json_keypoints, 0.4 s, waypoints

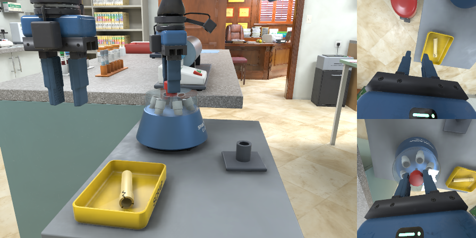R 608 43 139, -1 0 -100, -61 80 0, 35. L 678 294 163, 0 0 -100, -97 -23 0, 31. Base. Camera 345 634 271, 37 -88 -31, -92 -38 0
{"right": {"points": [609.0, 43.4, 259.1, 624.9, 21.6, 139.1, 591.8, 65.1, 139.2]}, "left": {"points": [677.9, 293.8, 283.3, 653.6, 288.6, 163.2, 702.8, 300.1, 163.4]}, "base": [0.0, 0.0, 0.000]}

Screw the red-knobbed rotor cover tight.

{"right": {"points": [608.1, 43.7, 258.7, 605.5, 33.7, 138.7, 611.6, 53.2, 138.7]}, "left": {"points": [678.1, 294.1, 283.3, 653.7, 288.8, 163.3, 702.9, 300.4, 163.4]}, "base": [0.0, 0.2, 0.000]}
